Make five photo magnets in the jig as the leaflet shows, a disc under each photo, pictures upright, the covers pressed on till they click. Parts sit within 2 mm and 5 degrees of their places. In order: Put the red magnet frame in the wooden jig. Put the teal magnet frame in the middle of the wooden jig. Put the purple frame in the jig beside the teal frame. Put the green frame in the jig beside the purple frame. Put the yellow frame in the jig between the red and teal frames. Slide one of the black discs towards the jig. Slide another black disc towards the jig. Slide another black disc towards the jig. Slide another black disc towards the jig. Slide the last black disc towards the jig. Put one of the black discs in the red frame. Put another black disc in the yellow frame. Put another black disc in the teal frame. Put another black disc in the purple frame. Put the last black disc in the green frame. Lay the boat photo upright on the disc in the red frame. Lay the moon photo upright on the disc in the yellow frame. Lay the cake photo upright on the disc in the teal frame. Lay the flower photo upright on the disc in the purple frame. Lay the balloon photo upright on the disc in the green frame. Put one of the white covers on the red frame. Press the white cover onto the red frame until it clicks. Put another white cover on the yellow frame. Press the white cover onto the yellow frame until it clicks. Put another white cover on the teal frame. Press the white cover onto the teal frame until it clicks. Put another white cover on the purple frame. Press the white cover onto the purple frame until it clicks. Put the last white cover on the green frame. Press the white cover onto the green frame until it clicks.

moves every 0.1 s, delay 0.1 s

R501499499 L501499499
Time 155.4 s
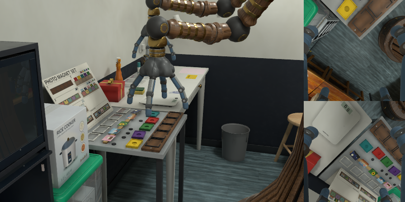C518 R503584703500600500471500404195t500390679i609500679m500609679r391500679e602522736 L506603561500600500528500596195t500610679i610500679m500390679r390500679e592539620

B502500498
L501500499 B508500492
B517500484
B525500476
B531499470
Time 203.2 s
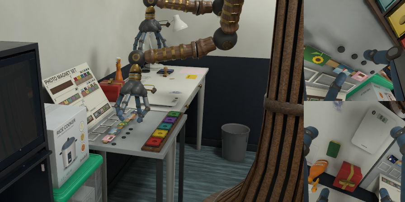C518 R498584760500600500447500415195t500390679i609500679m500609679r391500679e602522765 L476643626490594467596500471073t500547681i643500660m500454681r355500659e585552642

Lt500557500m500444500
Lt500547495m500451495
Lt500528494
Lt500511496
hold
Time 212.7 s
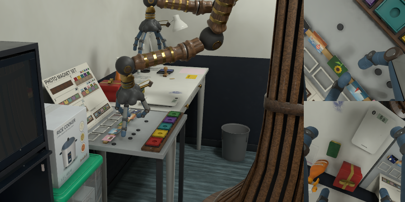C518 R498584760500600500447500415195t500390679i609500679m500609679r391500679e602522765 L477643630510594533596499471028t500524663i643500660m500477663r358500661e567552638

hold
hold
Lr497500497
L500499499
L495500494r497500497
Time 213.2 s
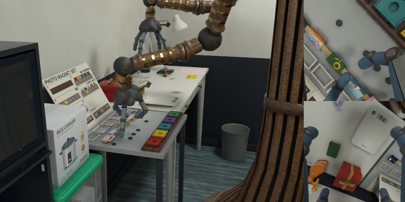C518 R498584760500600500447500415195t500390679i609500679m500609679r391500679e602522765 L477643630510594533596500471028t500524663i643500660m500477663r361500663e567552638

L484503484r493500494
L478507479
L485511485r493500493
L497511493r497500497
L507505496
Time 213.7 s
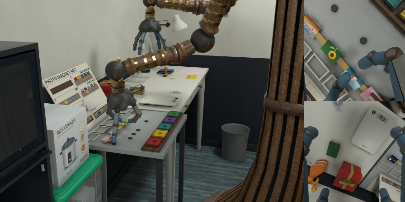C518 R497584759500600500447500415195t500390679i609500679m500609679r391500679e602522765 L470647623510594533596500471028t500524663i643500660m500477663r356500659e558553633

L513501496
L515501495
L515501495
L515501495r497500497e506501502
L515500495
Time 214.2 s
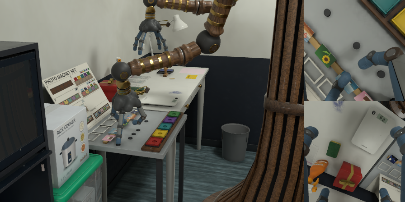C518 R498584760500600500447500415195t500390679i609500679m500609679r391500679e602522765 L477648621509594532596501471028t500524663i643500660m500477663r356499659e565555633

L515500496r496501496
L513499496
L508495498r496501496
L503492499r496501496
hold
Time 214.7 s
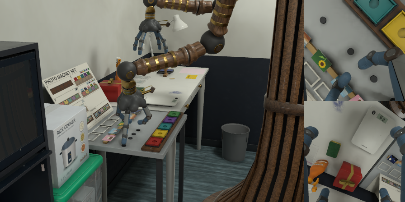C518 R498584760500600500447500415195t500390679i609500679m500609679r391500679e602522765 L481646620509594532596501471028t500524663i643500660m500477663r355500658e569555634

Lr497500497
Lr498499498
hold
Lr498500498
hold
L501499500
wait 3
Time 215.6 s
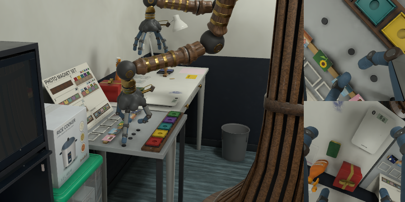C518 R498584760500600500447500415195t500390679i609500679m500609679r391500679e602522765 L481645620510594533596500471028t500524663i643500660m500477663r355500659e569555634

L498500491497497500500
L495500482494493501500
L492501469492491501500
L489502458491489501500
L487502451489488501500
L485504450489488502500e486503489
